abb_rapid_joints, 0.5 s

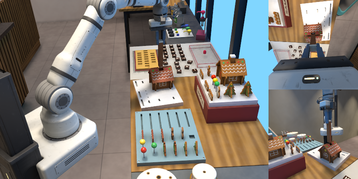R joints 4 41 64 0 75 -53, 716 -42 272, 0 0 -100, -75 66 0, 22. Torso joints 506. Base. Camera -428 -853 874, 63 56 -54, 64 -77 -6
MoveAbsJ [3.7,40.9,63.9,0.2,75.2,-52.7], vmax, fine, tool0;
g_MoveTo 21.8;
Set_torso [505.9];
Set_base [0.0,0.0,0.0];

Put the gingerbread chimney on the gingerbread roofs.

MoveAbsJ [3.7,41.8,66.3,0.2,72.0,-52.7], vmax, fine, tool0;
g_MoveTo 15.8;
